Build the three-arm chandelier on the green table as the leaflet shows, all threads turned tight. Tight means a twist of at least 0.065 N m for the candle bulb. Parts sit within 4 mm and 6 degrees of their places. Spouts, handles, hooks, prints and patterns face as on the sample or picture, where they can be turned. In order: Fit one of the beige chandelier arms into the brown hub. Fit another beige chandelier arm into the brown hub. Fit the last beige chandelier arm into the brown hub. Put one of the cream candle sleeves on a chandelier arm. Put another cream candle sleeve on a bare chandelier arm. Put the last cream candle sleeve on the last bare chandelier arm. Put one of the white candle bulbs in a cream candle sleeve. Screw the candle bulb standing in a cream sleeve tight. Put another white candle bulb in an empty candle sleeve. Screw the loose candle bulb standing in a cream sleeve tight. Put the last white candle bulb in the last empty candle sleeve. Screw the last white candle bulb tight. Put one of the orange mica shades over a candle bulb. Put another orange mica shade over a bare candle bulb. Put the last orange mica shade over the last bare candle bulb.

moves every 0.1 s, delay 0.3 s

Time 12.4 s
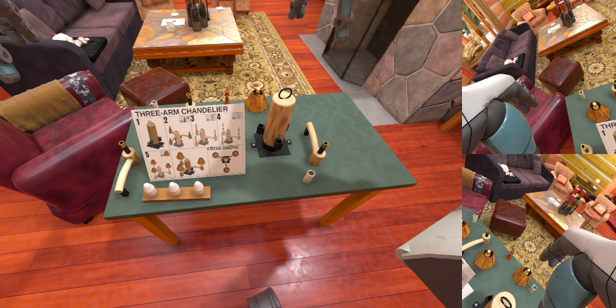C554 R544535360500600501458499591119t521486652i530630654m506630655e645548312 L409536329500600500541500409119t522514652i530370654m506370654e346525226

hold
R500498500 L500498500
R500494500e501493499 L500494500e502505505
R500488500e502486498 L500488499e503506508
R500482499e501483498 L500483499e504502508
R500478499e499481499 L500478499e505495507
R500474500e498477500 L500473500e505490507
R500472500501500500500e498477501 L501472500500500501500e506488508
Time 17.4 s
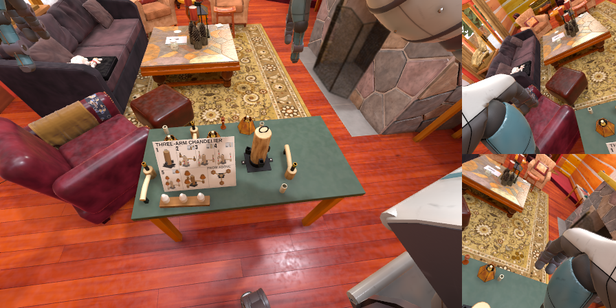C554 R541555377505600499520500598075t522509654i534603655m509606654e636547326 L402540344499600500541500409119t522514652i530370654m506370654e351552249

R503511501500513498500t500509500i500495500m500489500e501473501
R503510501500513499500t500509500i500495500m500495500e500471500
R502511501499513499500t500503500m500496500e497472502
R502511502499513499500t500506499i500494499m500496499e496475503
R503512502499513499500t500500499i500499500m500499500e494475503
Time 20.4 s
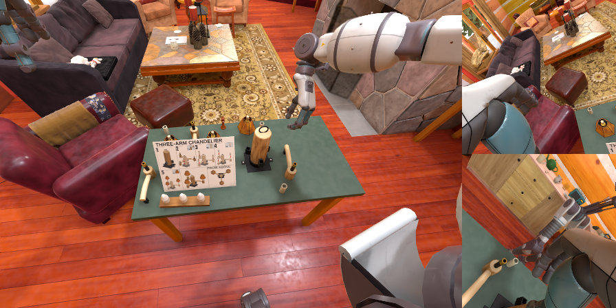C554 R561630384471596499504500400038t521529653i534587654m509587654e629533332 L402540344499600500541500409119t522514652i530370654m506370654e351552249

R508530500502534504500
R508530500503534504500
R507530500503533503500
R506530500503533503500
R505530500504533503500
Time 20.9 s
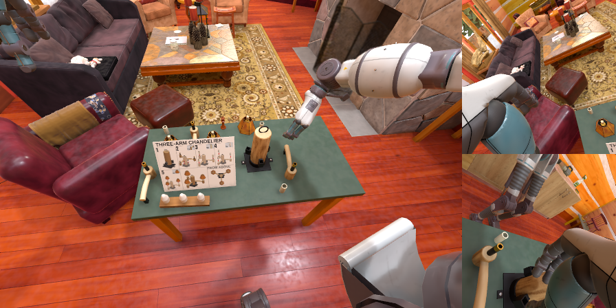C554 R566648386473594521438500421038t521529653i534587654m509587654e644541318 L402540344499600500541500409119t522514652i530370654m506370654e350552249

R506530500504534502500
R504529500504533502500
R503527499504530501500
R501524499504525501500
R499519500504517501500
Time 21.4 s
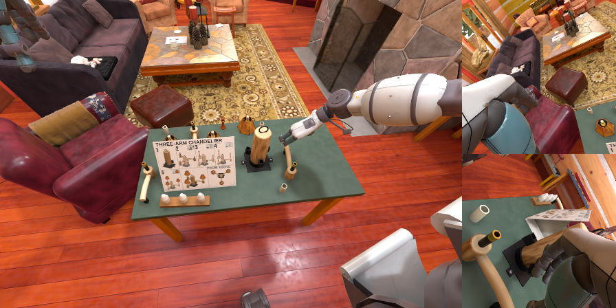C554 R569663388487592536405500467038t521529653i534587654m509587654e651544309 L402540344499600500541500409119t522514652i530370654m506370654e350552249

R499514499503509500500
hold
R499501499
R499499500500500500500
hold
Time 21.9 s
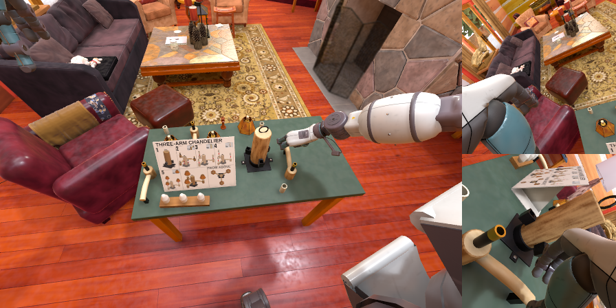C554 R571674388500590543400499501038t521529653i534587654m509587654e652546307 L402540344499600500541500409119t522514652i530370654m506370654e351552249

R499500500
hold
hold
R501503500
R502509501
R502514501499501500500t500503500i500496500m500497500
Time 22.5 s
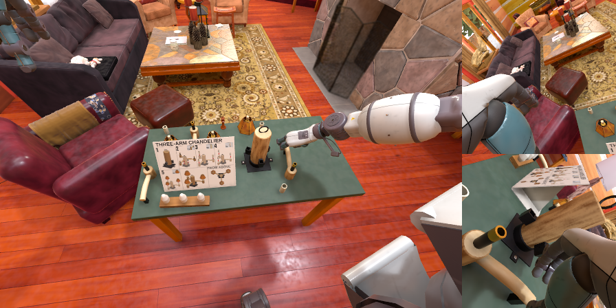C554 R571674388500590543400499501038t521529653i534587654m509587654e652546308 L402540344499600500541500409119t522514652i530370654m506370654e351552249

R500515501t500507500i500493500m500493500
R500514501t500510500i500490500m500490500
R501512500t500510500i500490500m500489500
R500507499t500509500i500495500m500496500
Rt500497500i500502500m500496500
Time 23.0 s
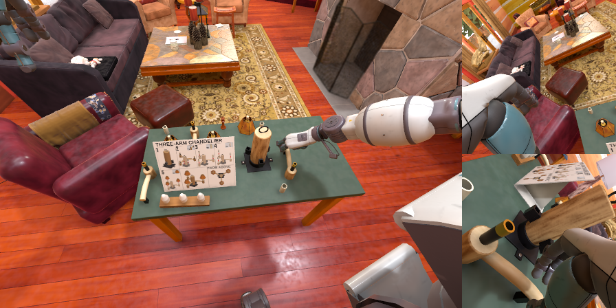C554 R571679388501591542400500502028t522533653i534582655m509582654e650550310 L402540344499600500541500409119t522514652i530370654m506370654e351552249

Rt501508497i499494498m499496498
Rt503522492i498486495m499490495
Rt505535486i497481493m499485492
Rt505535486m499485493
Ri497482493m499485493
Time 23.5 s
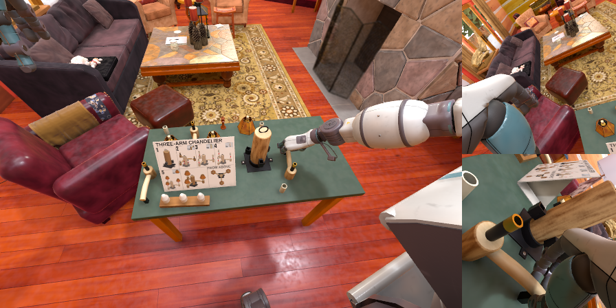C554 R571681388501591542400500502018t521538653i534577655m509575654e649551310 L402540344499600500541500409119t522514652i530370654m506370654e351552249

hold
Ri497481493
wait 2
R501496501
R501488500
R500478498500499500500
R499470494500498500500
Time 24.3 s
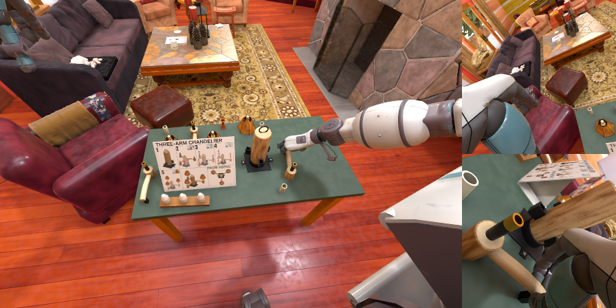C554 R571681388501591542400500502014t521540652i533576654m509574653e649550310 L402540344499600500541500409119t522514652i530370654m506370654e351552249

R499464485499498500500
R498461475499498500500
R496464465499498500500
R493469458498497500500
R487474456498497500500e515494469 Le500499500
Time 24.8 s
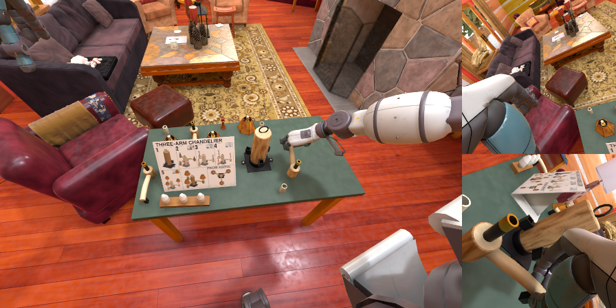C554 R570665382499591543400499499014t521540652i533576654m509574653e657543300 L402540344499600500541500409119t522514652i530370654m506370654e351552249

R480479456499497500500e510493478
R469485459499497500500e504496491
R460490467499498500500e497501506
R453498478498498500500
R449504489498497500500
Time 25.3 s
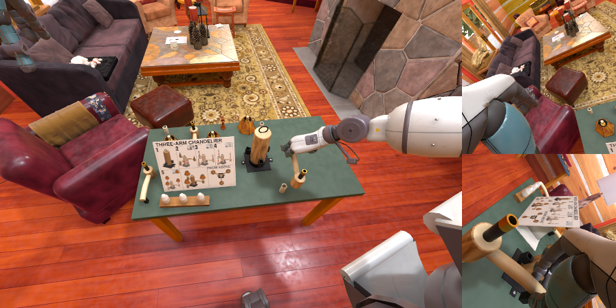C554 R561652359497591542400499494014t521540652i533576654m509574653e664540285 L402540344499600500541500409119t522514652i530370654m506370654e350551249

R453511501
R462516509499498501500
R476516514499498501500
R490512515
R497506510
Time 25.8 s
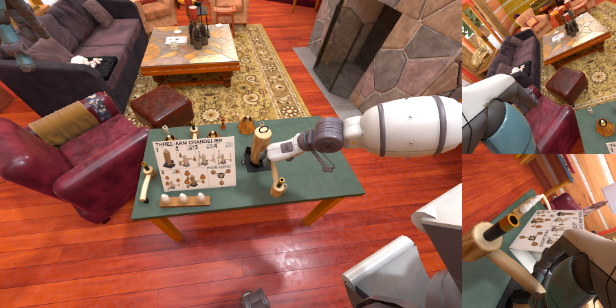C554 R538655355495591540400499490014t521540652i533576655m509574653e655544303 L402540344499600500541500409119t522514652i530370654m506370654e351551249

R500502504
hold
hold
R499501502498499499500
R499502505497498499500
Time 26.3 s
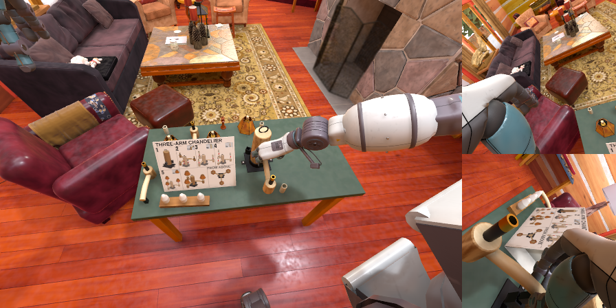C554 R535659360495592540401499489014t521540652i533576654m509574653e651546309 L402540344499600500541500409119t522514652i530370654m506370654e350551249

R498503504
R499505502
R500506500
R500505499
hold
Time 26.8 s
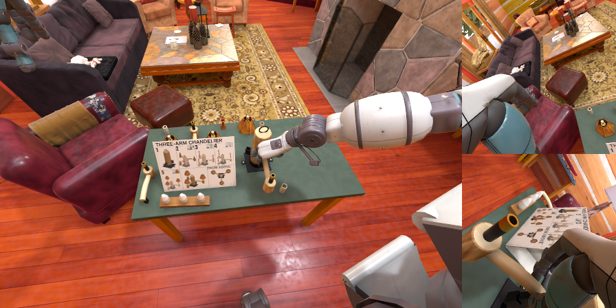C554 R535660361495592538401499487014t521540652i533576654m509574653e649546311 L402540344499600500541500409119t522514652i530370654m506370654e351551249

hold
hold
R500503501498500499500
R499506502497500499500
R499508502497500499500
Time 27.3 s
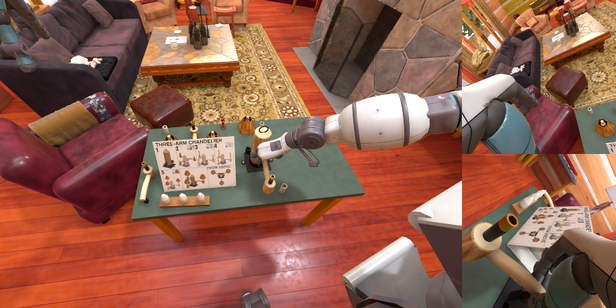C554 R535662361495592538401500487014t521540652i533576654m509574653e649547311 L402540344499600500541500409119t522514652i530370654m506370654e350551249

R499509502497500499500
R500509501497500500500
R501509501498500501500m499486494
R500510502498500500500
R498510502498500499500
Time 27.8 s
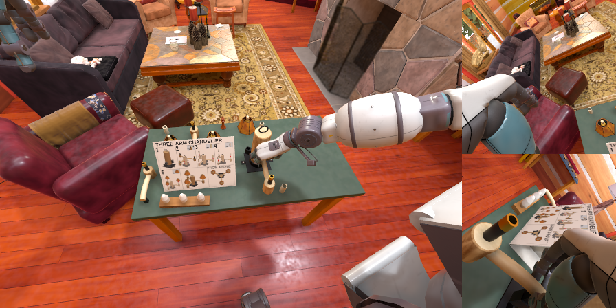C554 R535664362496594534401501487014t521540652i533576654m509574653e647547314 L402540344499600500541500409119t522514652i530370654m506370654e350551249

R499509502
R501510502499500501500
R500510502
R500508502m498485494
hold
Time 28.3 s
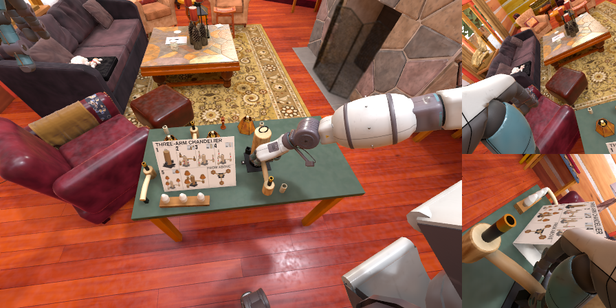C554 R535668362496595532401500487014t521540652i533576654m509574653e645548316 L402540344499600500541500409119t522514652i530370654m506370654e350551249

hold
hold
R499504503t502518494i499490497m500492497
R499501503t501500500i501500500m501500500
R499500503t500499500i500501500m500501500
R500500503500500500500
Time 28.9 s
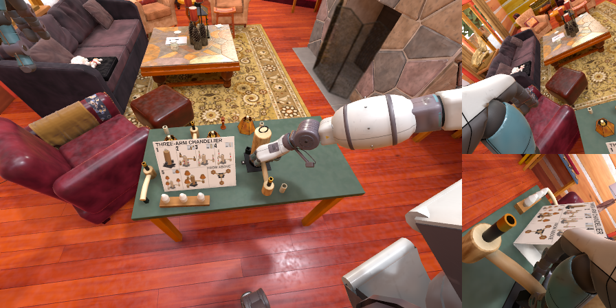C554 R535668362495594532401500487015t521540652i533576655m508574653e645549316 L402540344499600500541500409119t522514652i530370654m506370654e350552249

Rt499500500i499501500m499501500
Rm500501500
Rt499497500i500503500m500504500
Rt499497499
Rm500502500
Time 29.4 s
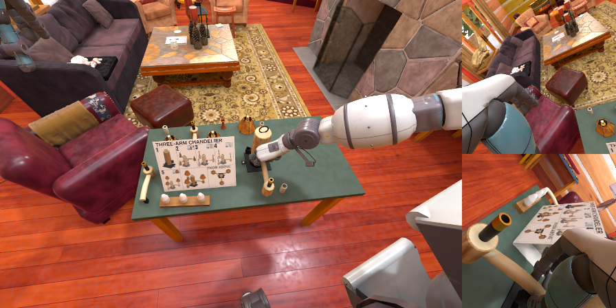C554 R535668362496595532401500487020t521537653i533578655m508576653e645549316 L402540344499600500541500409119t522514652i530370654m506370654e350551249

R500499499t500498500i500502500m501502501
R500492498t500497501i500504500m501505501
R501483496
R502476496498495499500m500504501
R502473496497489499500
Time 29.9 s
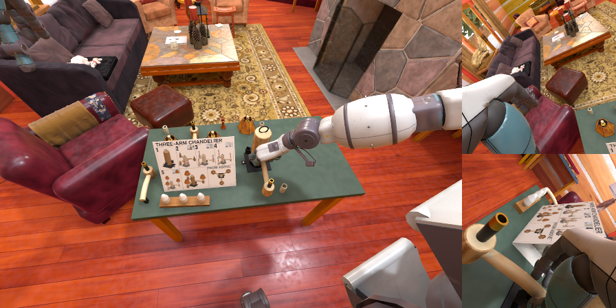C554 R535667362496595532401500487029t521533652i534583655m509581654e646548315 L402540344499600500541500409119t522514652i530370654m506370654e351551249

R500473497496483499500t501500500m500501500
R498477498494478499500
R495478500493474498500
R493477500493472497500
R490477499494472496500
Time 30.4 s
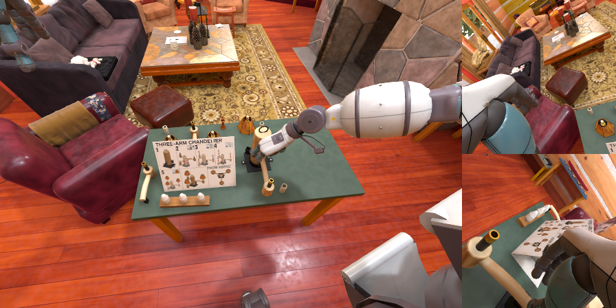C554 R535654360491596526406500465033t521531653i534585655m509585654e648545313 L402540344499600500541500409119t522514652i530370654m506370654e350551249

R487478498494471496500
R484481498494471495500
R480484497495471494500
R476490496496471493500
R474495495497472493500e451499539
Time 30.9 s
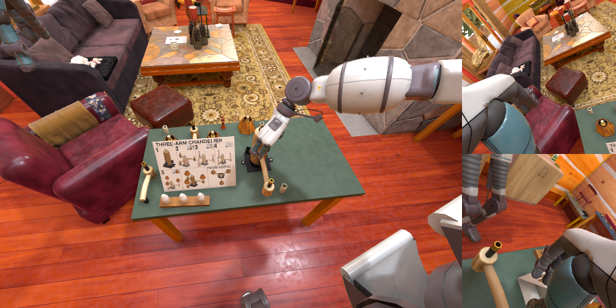C554 R530642358487599510437500423033t521531653i534585655m509585654e637545325 L402540344499600500541500409119t522514652i530370654m506370654e350551249

R474501495497473493500
R476505495498474493500
R482508495499479494500
R488508497500485496500
R494506498500491497500
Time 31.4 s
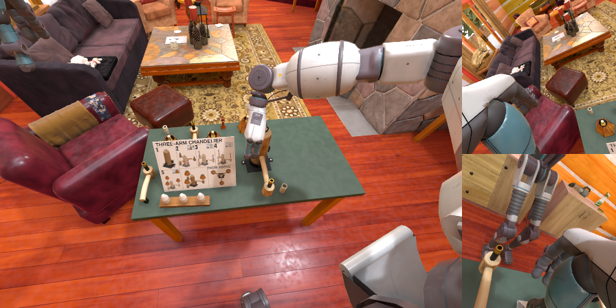C554 R518640356496600501483500402033t521531653i534585655m509585654e614545343 L402540344499600500541500409119t522514652i530370654m506370654e351551249

hold
hold
hold
hold
R499495501e503504497 L500495500e503502503
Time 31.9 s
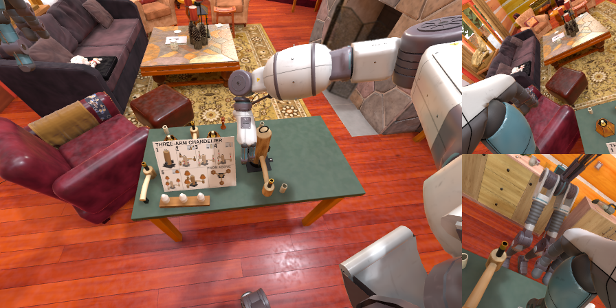C554 R515642355501600500497500400033t521531653i534585655m509585654e605546347 L402540344499600500541500409119t522514652i530370654m506370654e350551249

R499485502501500501500e507510491 L501484499501500500500e509501506
R500476502e509509486 L502473498502500501500e513495506
R501473501e506506484 L502470497e515490504
R501477499e502505484 L501476498e516490502
R501485498e500505484 L499486501499500500500e516492498
R501498497499500499500e498512486 L497500504498500499500e514502499
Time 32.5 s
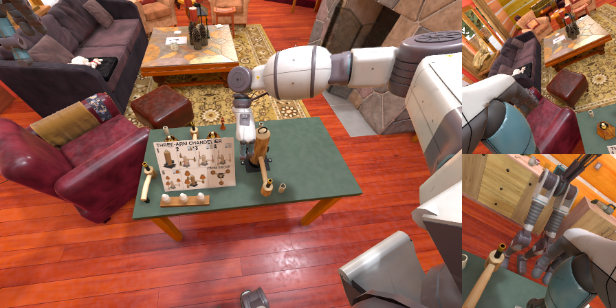C554 R514641358500600501497501400033t521531653i534585655m509585654e607553346 L401538346499600502541502409119t522514652i530370654m506370654e353555253

R501506497498500499500e499517491 L498509504e510511502
R501508497e500513496 L499510503e504511503
hold
R499495502
hold
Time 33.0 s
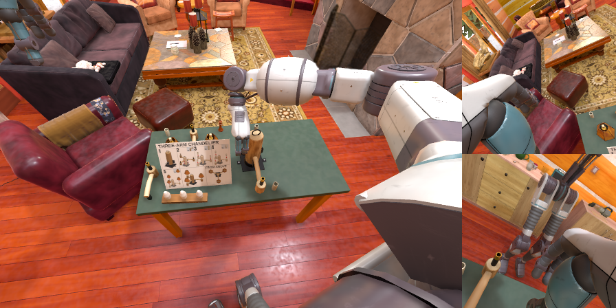C554 R511647365501600499498499400033t521531653i534585655m509585654e603571347 L397545354500600500541500409119t522514652i530370654m506370654e357567262

B500501500
B503505500
B506510500
B510516500
B513522500
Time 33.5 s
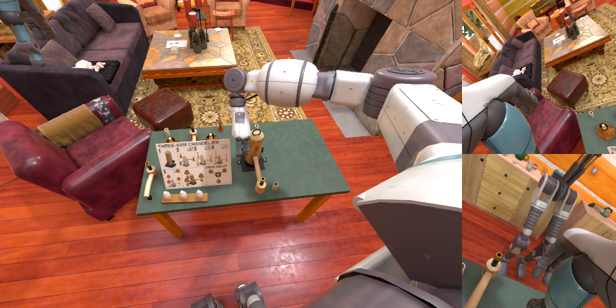C554 R511646365500600500498500400033t521531653i534585655m509585654e602571347 L397543354500600500541500409119t522514652i530370654m506370654e356566262

B516526500
B518530500
B520533500
B521535500
B522536500
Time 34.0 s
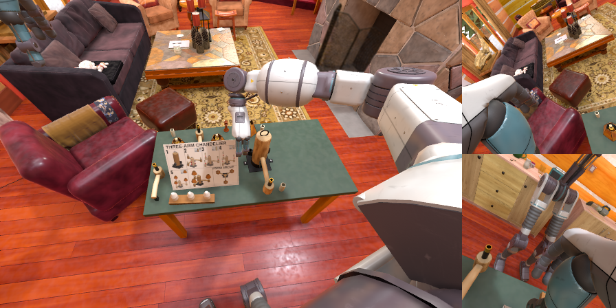C554 R510646365500600500498500400033t521531653i534585655m509585654e602570347 L397543354500600500541501409119t522514652i530370654m506370654e356566262

B522536500
B521535500
B520534500
B519531500
B517528500
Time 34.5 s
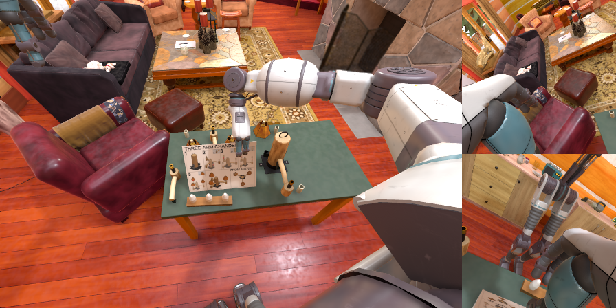C554 R511646365500600500498500400033t521531653i534585655m509585654e603570347 L397543354500600500541500409119t522514652i530370654m506370654e357566262

B514523500
B511519499
B508513500
B505508500
hold
